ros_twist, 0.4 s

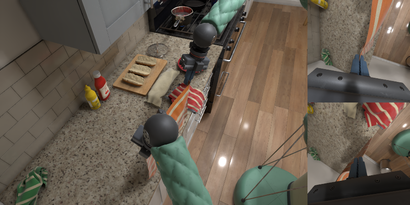R 718 18 747, 21 28 -94, -75 -58 -33, 2. L 777 377 747, 37 -11 -92, -92 13 -38, 2. Base. Camera 594 642 1366, 28 -58 -76, -94 -34 -8

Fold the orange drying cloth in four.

right_twist: {linear: {x: 0.001, y: -0.001, z: -0.002}, angular: {x: 0.00, y: 0.00, z: 0.00}}
right_gripper: {position: 0.000}
left_twist: {linear: {x: 0.002, y: -0.003, z: 0.000}, angular: {x: 0.00, y: 0.00, z: 0.00}}
left_gripper: {position: 0.000}
cmd_vel: {linear: {x: 0.000, y: 0.000}, angular: {z: 0.000}}
